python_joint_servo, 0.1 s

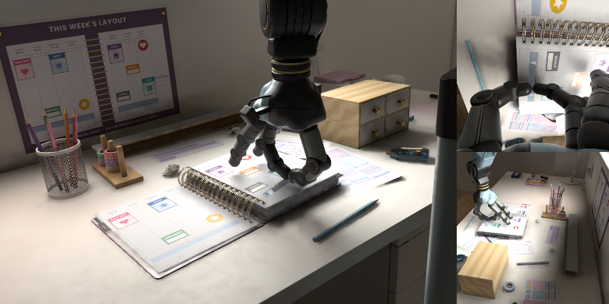R joints 41 81 1 132 -1 -37 -30, 303 -184 41, 7 -2 -100, 98 -18 7, 0, tips 0 -14 159, 30 113 166, 0 10 161, -30 115 165. Torso joints 802. Base. Camera -101 385 361, 65 -68 -36, -74 -66 -9
arm.servo_j([0.715, 1.412, 0.026, 2.303, -0.014, -0.640, -0.517])
arm.gripper.move(0.000)
arm.move_thumb(0.000, -0.014, 0.159)
arm.move_index(0.030, 0.113, 0.166)
arm.move_middle(0.000, 0.010, 0.161)
arm.move_ring(-0.030, 0.115, 0.165)
torso.move(0.802)
base.move(0.000, 0.000, 0.000)

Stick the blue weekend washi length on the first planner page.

arm.servo_j([0.720, 1.394, 0.023, 2.319, -0.019, -0.637, -0.516])
arm.move_thumb(0.000, -0.011, 0.157)
arm.move_index(0.030, 0.111, 0.168)
arm.move_middle(0.000, 0.005, 0.159)
arm.move_ring(-0.030, 0.112, 0.167)
